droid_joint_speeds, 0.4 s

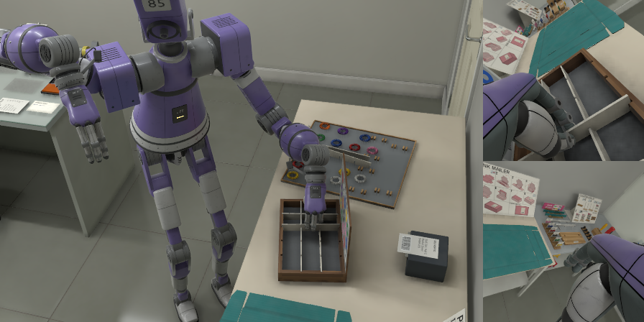R joints 17 126 28 101 116 -71 27, 430 -321 572, 0 0 -100, 100 0 0, 96, tips 15 -12 123, 21 106 124, 4 106 125, -13 107 122. L joints 22 23 2 99 43 -65 -29, 479 245 52, 8 -4 -100, -87 48 -9, 0, tips 16 -40 124, 25 -52 125, 7 -53 125, -11 -43 56. Torso joints 491. Base. Camera 1574 -434 1397, -71 30 -64, 43 90 -6

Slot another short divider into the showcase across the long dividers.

[0.01, 0.00, 0.00, 0.00, 0.00, 0.00, 0.00, 0.00, 0.000, 0.000, 0.000, 0.000, 0.000, 0.000, 0.000, 0.000, 0.000, 0.000, 0.000, 0.000, -0.02, 0.00, 0.00, 0.00, 0.00, 0.01, 0.00, 1.00, 0.000, 0.000, 0.000, 0.000, 0.000, 0.000, 0.000, 0.000, 0.000, 0.000, 0.000, 0.000, 0.000, 0.000, 0.000, 0.000]
